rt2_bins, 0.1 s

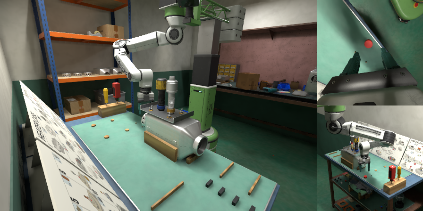R 594 26 82, 0 0 -100, -87 50 0, 62. Base. Camera 1141 735 407, -65 -70 -30, -74 67 2

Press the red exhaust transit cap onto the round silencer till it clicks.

0 127 125 120 128 128 128 88 128 128 128
